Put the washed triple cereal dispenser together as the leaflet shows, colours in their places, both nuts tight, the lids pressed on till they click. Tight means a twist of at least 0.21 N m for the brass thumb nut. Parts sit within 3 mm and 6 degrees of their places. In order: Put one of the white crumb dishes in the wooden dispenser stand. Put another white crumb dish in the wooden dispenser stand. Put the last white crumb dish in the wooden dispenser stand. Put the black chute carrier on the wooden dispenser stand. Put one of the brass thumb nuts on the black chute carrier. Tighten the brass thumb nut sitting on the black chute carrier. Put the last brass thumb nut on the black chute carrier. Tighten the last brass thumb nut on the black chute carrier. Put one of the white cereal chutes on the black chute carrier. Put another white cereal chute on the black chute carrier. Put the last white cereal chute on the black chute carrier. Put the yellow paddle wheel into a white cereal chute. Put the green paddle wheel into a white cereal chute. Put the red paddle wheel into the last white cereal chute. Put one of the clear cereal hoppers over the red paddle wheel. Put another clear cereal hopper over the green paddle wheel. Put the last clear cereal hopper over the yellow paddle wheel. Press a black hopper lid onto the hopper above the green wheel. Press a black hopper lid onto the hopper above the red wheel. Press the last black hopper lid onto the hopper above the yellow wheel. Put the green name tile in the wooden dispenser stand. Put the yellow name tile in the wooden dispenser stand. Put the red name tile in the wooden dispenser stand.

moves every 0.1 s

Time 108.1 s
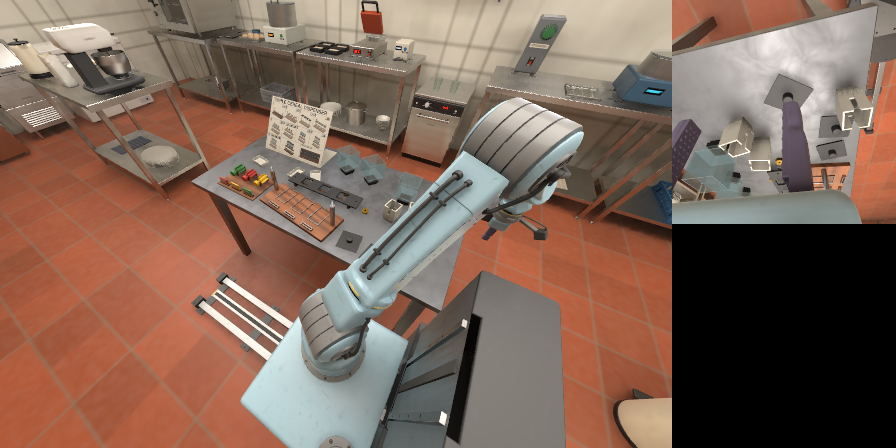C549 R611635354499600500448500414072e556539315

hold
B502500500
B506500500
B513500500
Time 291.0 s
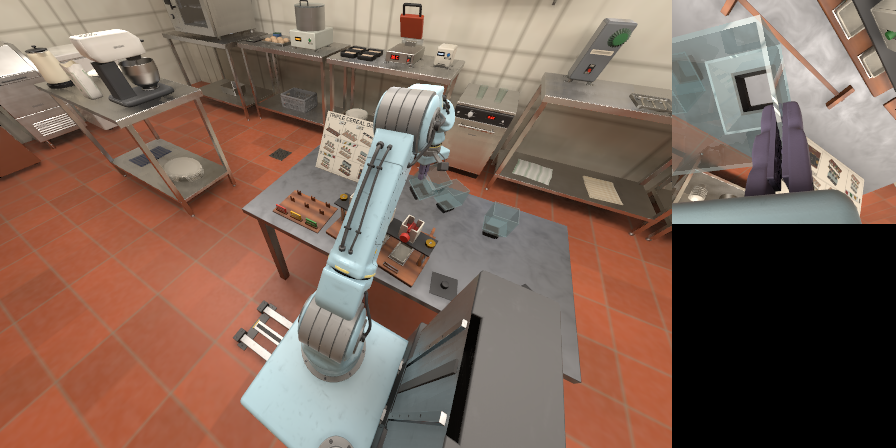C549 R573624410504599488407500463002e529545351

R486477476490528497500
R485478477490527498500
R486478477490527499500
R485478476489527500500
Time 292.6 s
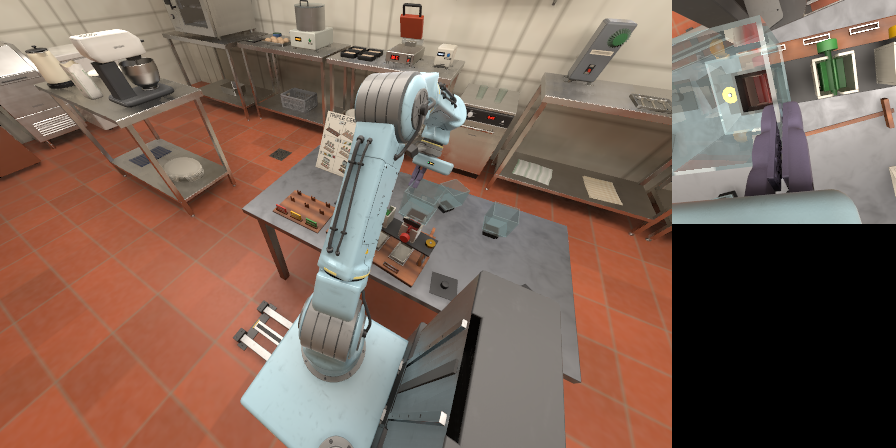C549 R557612384469586460422501562002e522539347

R502510501499499502500
R501508500
R500507500
R500507500
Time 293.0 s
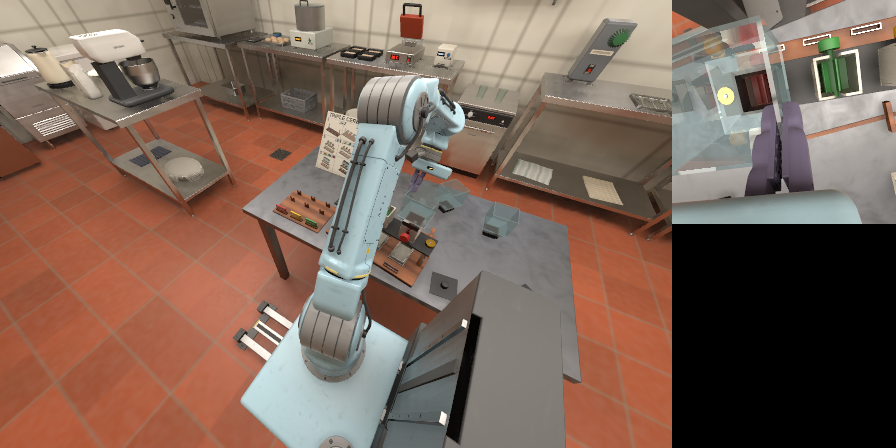C549 R557616384468586459421500562002e523541349

R500505500
hold
hold
R500501500500500500514
R500501500500500500510
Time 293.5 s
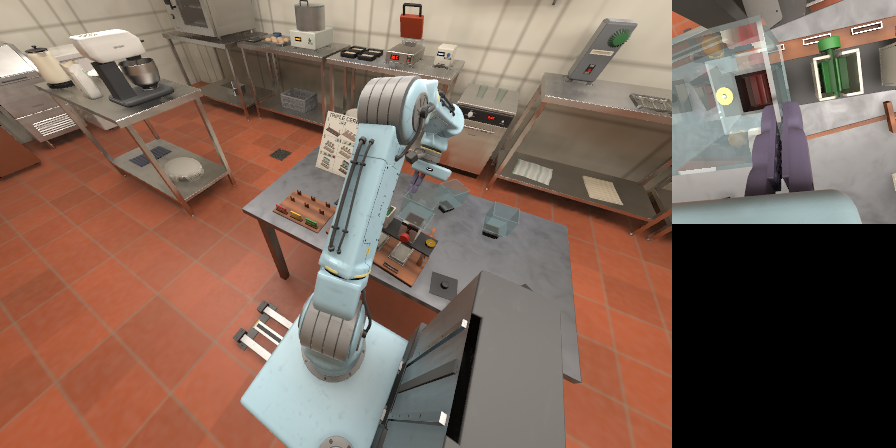C549 R557617384468586459421500562003e523541349

hold
hold
R499497500
R498494501
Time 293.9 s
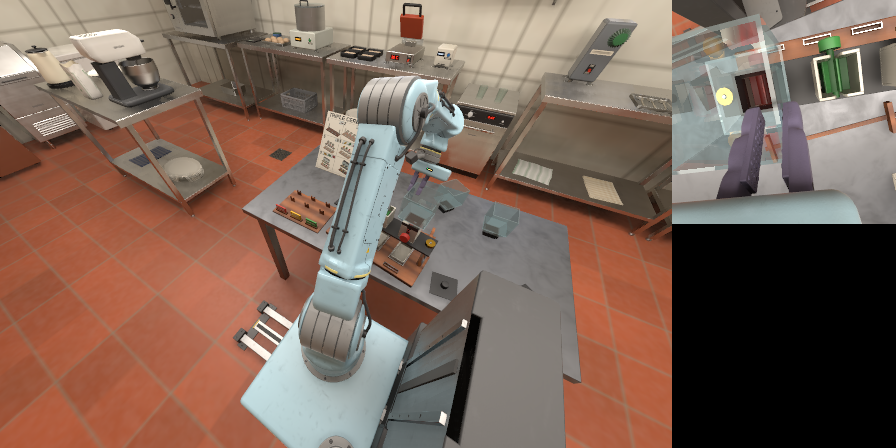C549 R557616384468586459421500562016e523541349

R498487501
R499479501
R500476500500500500504
R500477500
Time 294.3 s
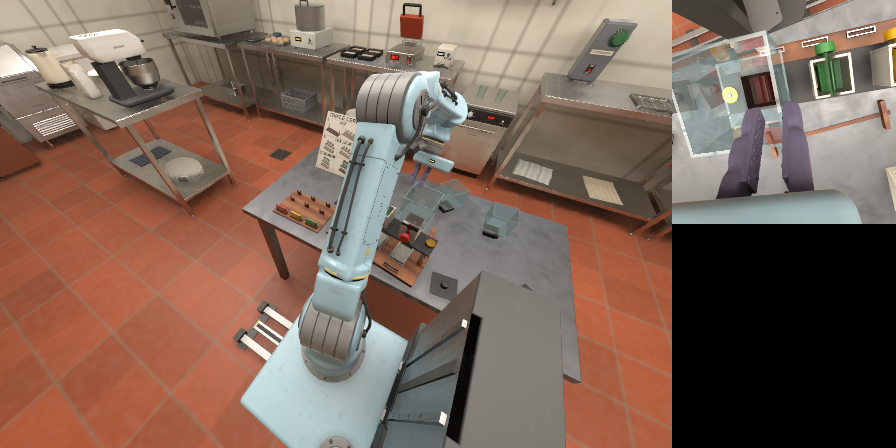C549 R556609385468586459421500562017e522539347

R500484500
hold
hold
hold
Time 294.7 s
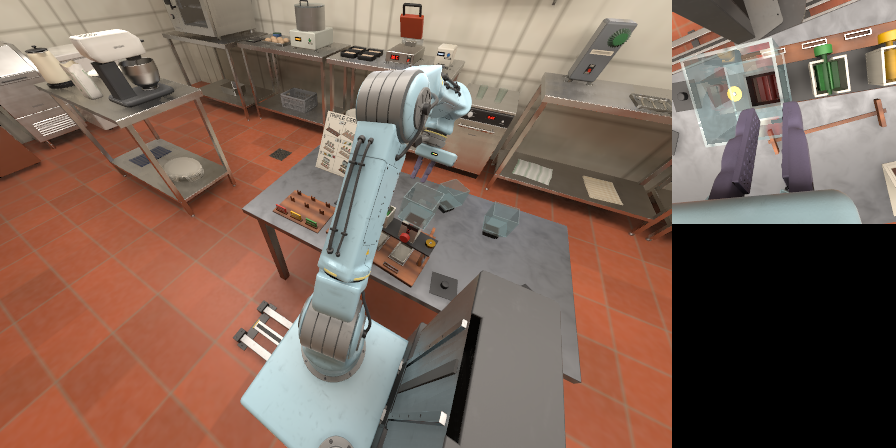C549 R556604385468586459421500562020e522538345

hold
hold
B497500500
B488500500
B475500500
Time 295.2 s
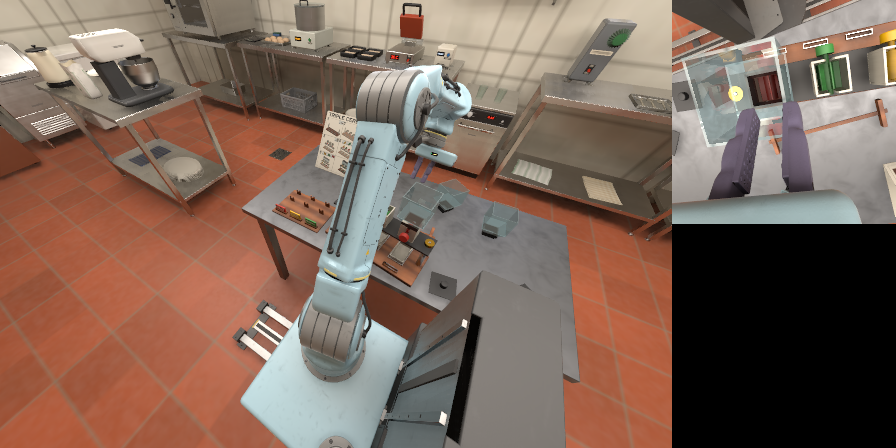C549 R556605385468586459421500562020e522538345

R502499499 B462500500
B453500500
B445499500
B440499500
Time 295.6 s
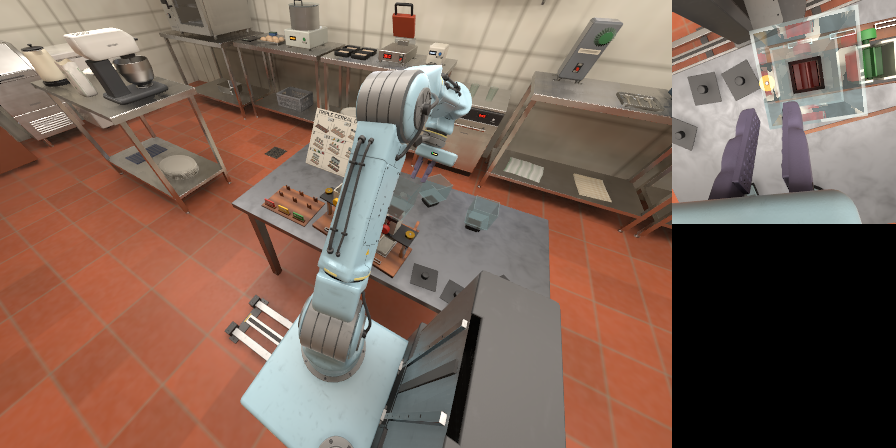C549 R556604385468586459421500562020e522538345

B439500500
B441500500
B445500500
B453500500
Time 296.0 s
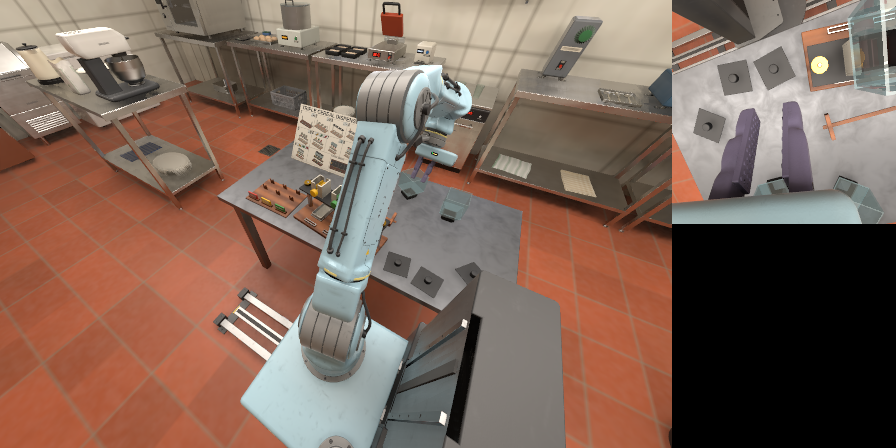C549 R556604385468586459421500562020e522538345

B462499500
B474499500
B487500500
hold
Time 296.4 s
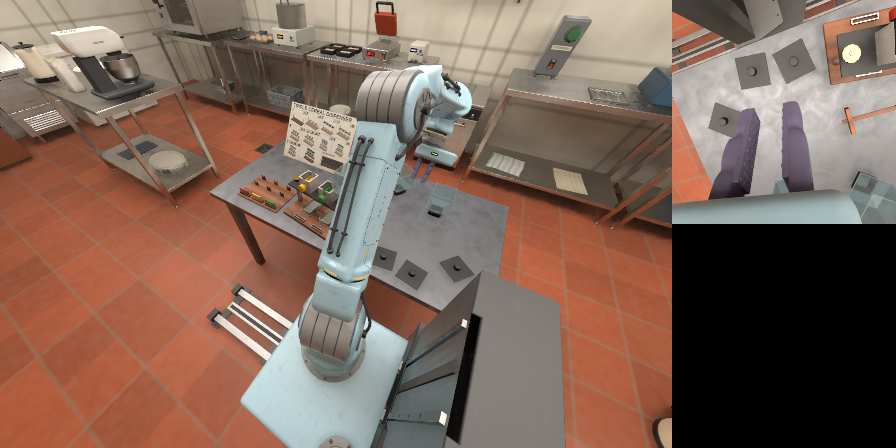C549 R556604385468586459421500562020e522538346

hold
hold
hold
hold
hold
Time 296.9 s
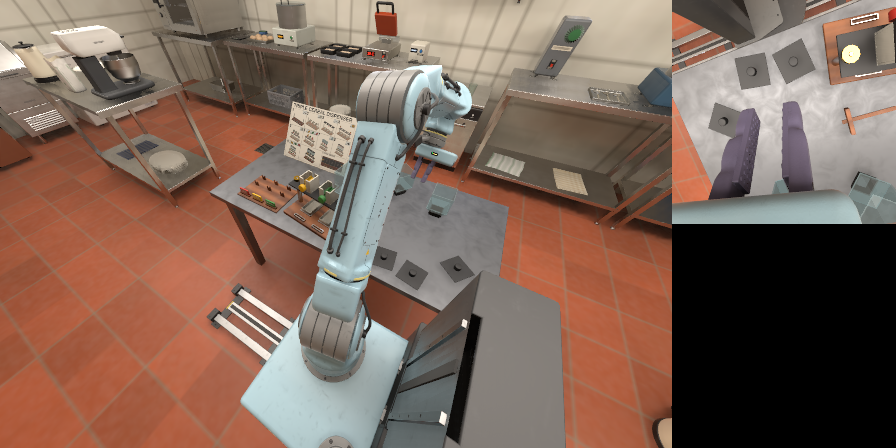C549 R556604385468586459421500562020e522538345

R507506504501494499500
R515513509503488498500
R523519514505482497500
R528523515506478497500
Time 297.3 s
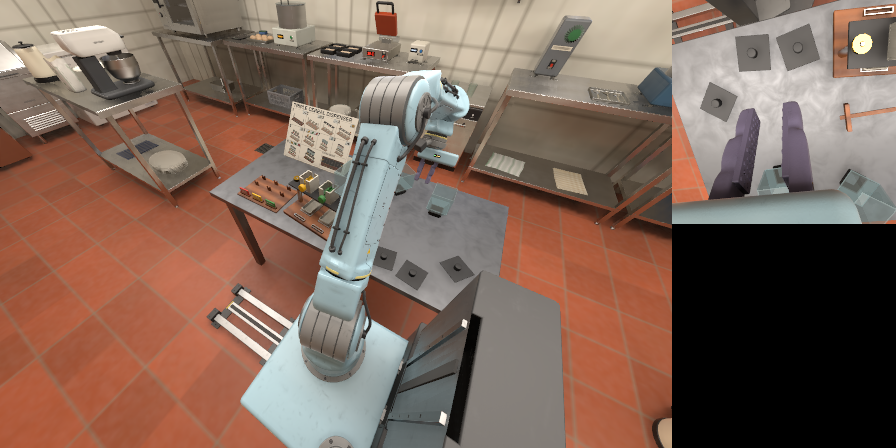C549 R562609388477588458412500548020e524541349

R531525518507475497500
R533527520508474497500
R532527519509474498500
R532527519509474499500
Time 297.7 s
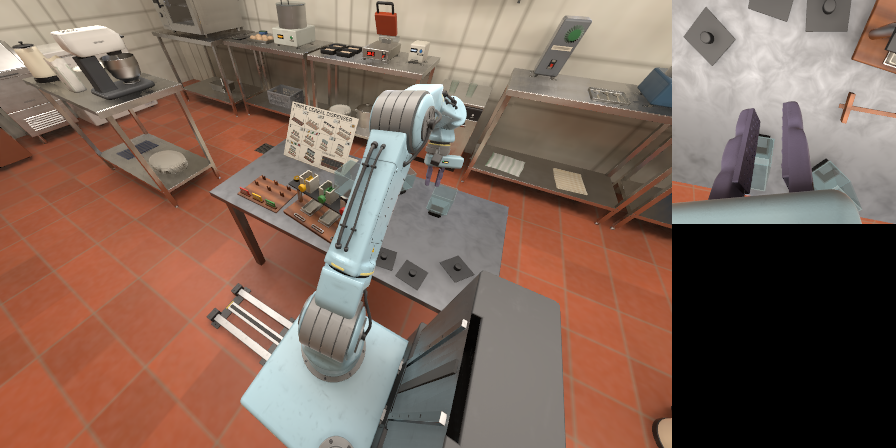C549 R576621396495593464401499512020e530548354

R532527520509474499500
R531526521509474500500
R531527521509474501500
R531527520508474502500
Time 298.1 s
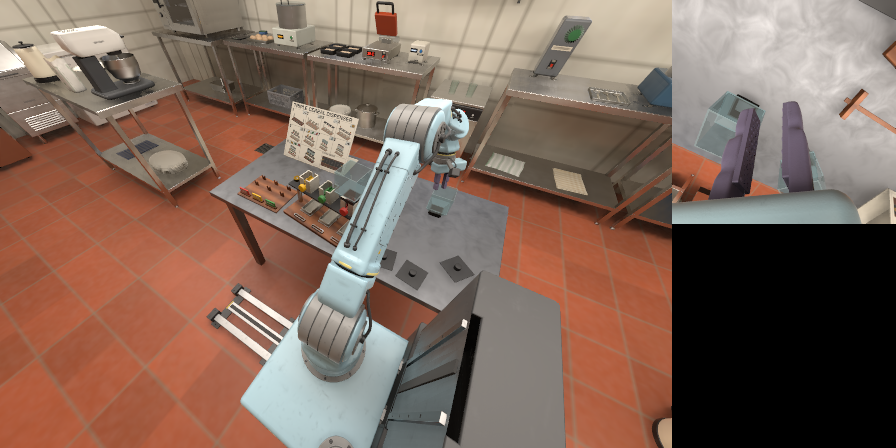C549 R589632405506597476404499473020e538556357

R530526520508474503500
R531526520508474503500
R531526520508475504500
R529527520507475505500
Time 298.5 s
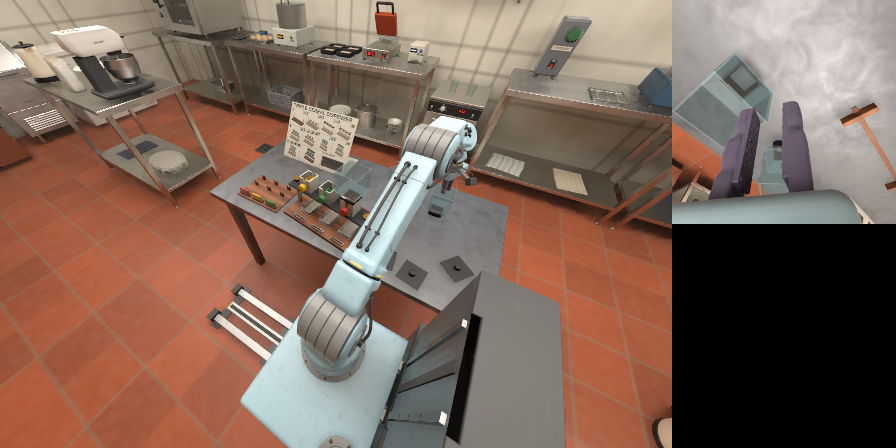C549 R602644414507599490421499439020e550568358

R528526519506475505500
R526524518505476505500
R521519514504481505500
R515514510503487504500
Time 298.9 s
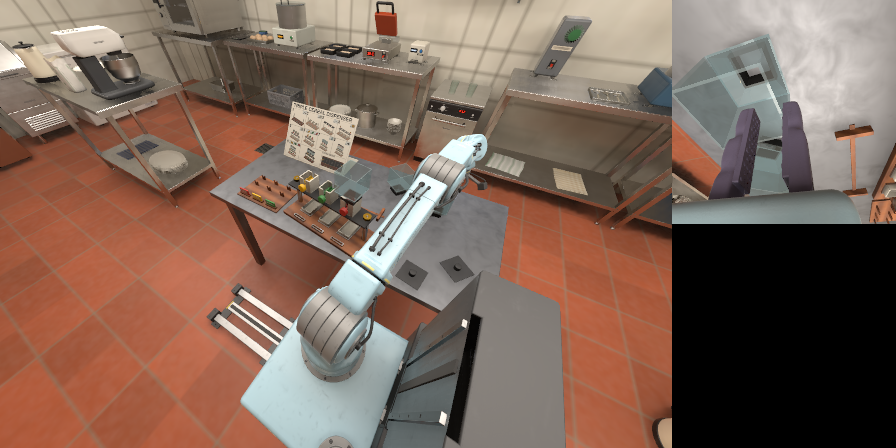C549 R613654421501600498446499416020e561587360

R507506505502494502500
R502502502501498500500
hold
hold
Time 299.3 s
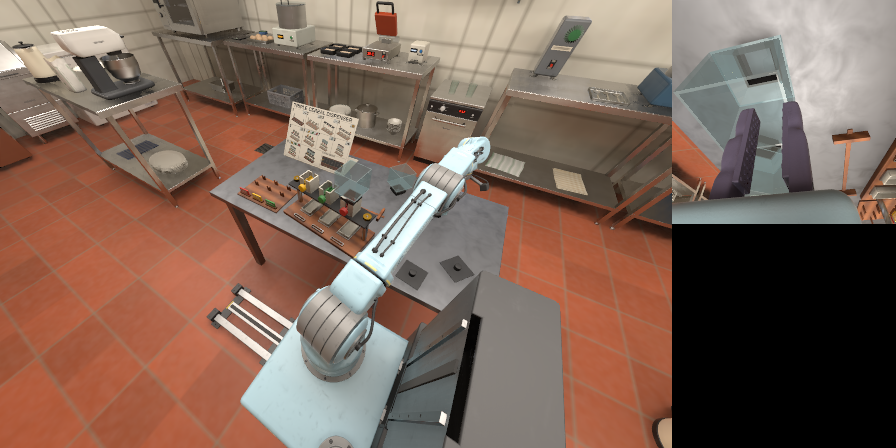C549 R615655422500600500451500413020e563592360

hold
hold
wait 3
R493506502
R487513503501500501500
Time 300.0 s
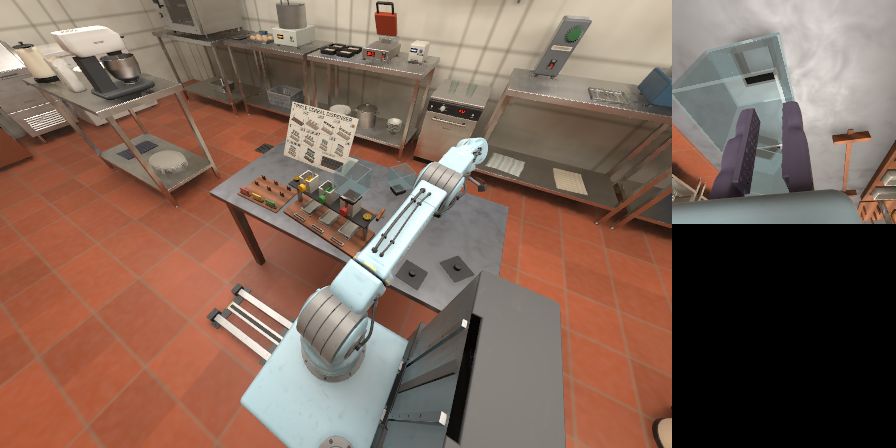C549 R612657423500600500451500413020e563591360

R490517503
R498518501
R501517501
R501512501
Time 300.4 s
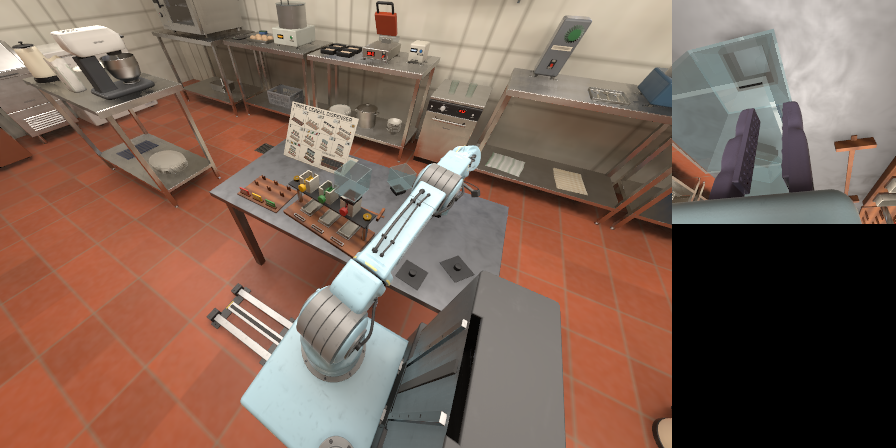C549 R611664424499600501450500413020e562593361

R501506501
hold
R500500500
R500500500500499500480
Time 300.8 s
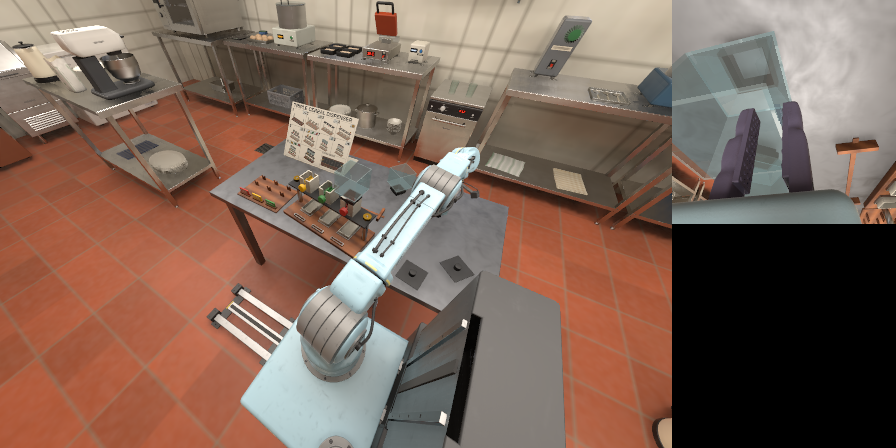C549 R611665424499600501451500413020e563594361

hold
R500500500500500500500
hold
hold
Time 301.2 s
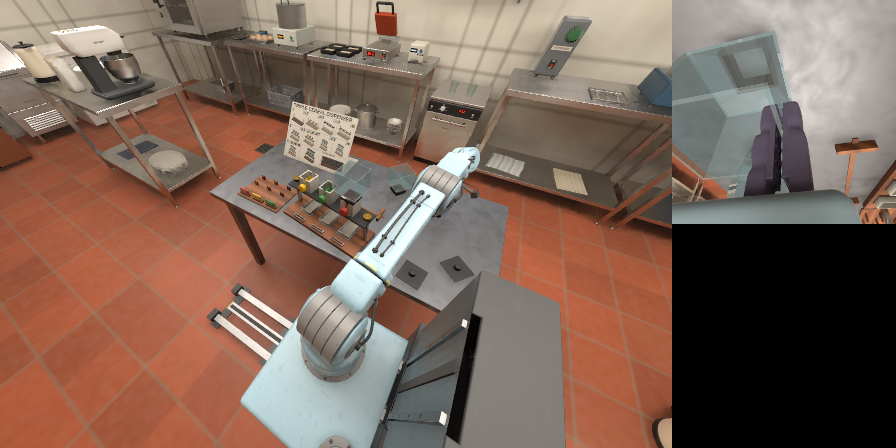C549 R611665424499600501451500413002e563594361

hold
hold
hold
R496490500500502500500
R490480501500504500500
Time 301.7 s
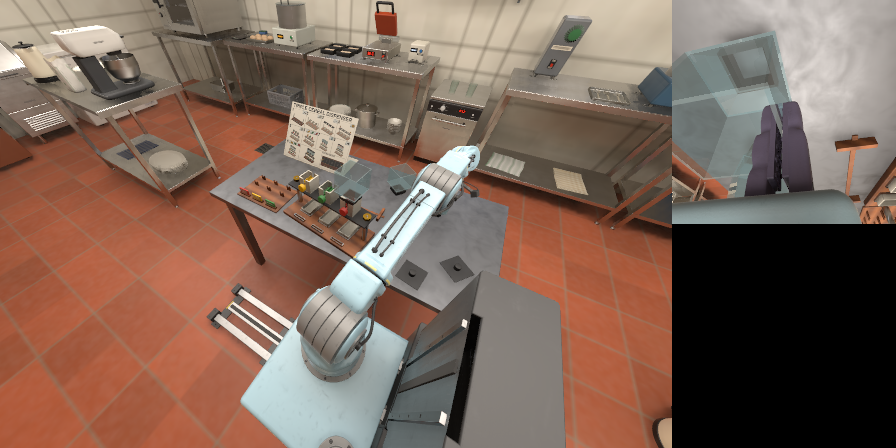C549 R610663424499600500449500414002e562593361

R478473504500508499500
R468471505500511500500
R461467507500514500500
R460465506500515500500
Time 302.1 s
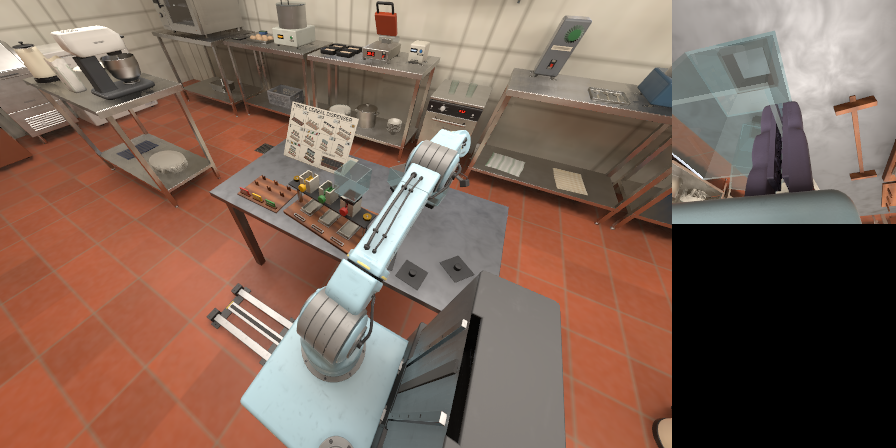C549 R596650426500600500434500425002e554577361

R459466506500515500500
R459466506500515500500
R459466507500515500500
R459466507500515500500
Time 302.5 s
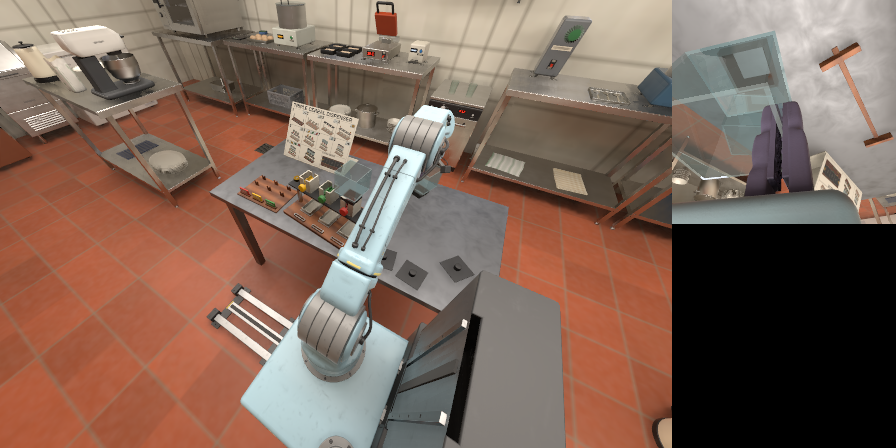C549 R578635429500600500419500441002e541562360

R459466507500515500500
R458466506500515500500
R459467505500514500500
R459466503500515500500
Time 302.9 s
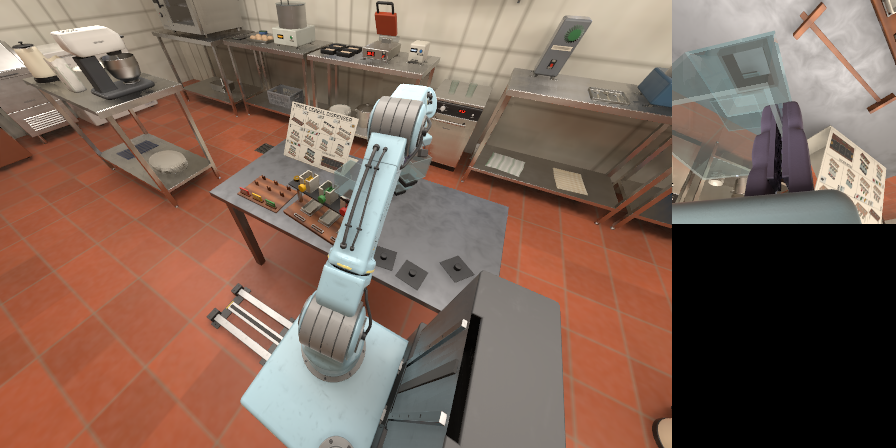C549 R560620431500600500408500461002e528552359

R459466501500515500500
R459466499500515500500
R458465499500515500500
R459466498500515499500
